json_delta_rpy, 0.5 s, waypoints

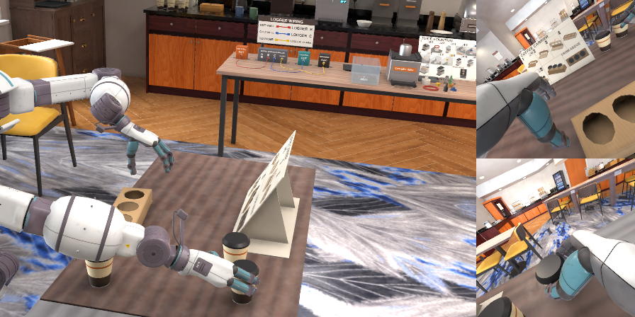R 1135 -192 78, 39 72 -58, 88 -48 -1, 63, tips 21 15 153, 30 101 155, 6 97 154. L 685 252 124, 18 4 -98, -97 -18 -19, 100, tips 22 2 153, 30 -118 154, 5 -119 155. Base. Camera 1419 -1410 921, -23 90 -38, 96 27 6

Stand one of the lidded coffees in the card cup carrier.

{"right": {"position": {"x": -65.7, "y": -24.3, "z": 54.8}, "rotation": {"roll": 0.1, "pitch": -0.3, "yaw": 6.4}, "grip": 0.40, "thumb": {"thumb_x": 1.1, "thumb_y": 18.8, "thumb_z": -2.0}, "index": {"index_x": -0.1, "index_y": -12.1, "index_z": -1.0}, "middle": {"middle_x": 0.1, "middle_y": -6.4, "middle_z": -1.1}}, "left": {"thumb": {"thumb_x": 0.2, "thumb_y": 0.4, "thumb_z": 0.2}, "index": {"index_x": -0.1, "index_y": -0.1, "index_z": 0.0}, "middle": {"middle_x": 0.0, "middle_y": 0.6, "middle_z": 0.0}}}
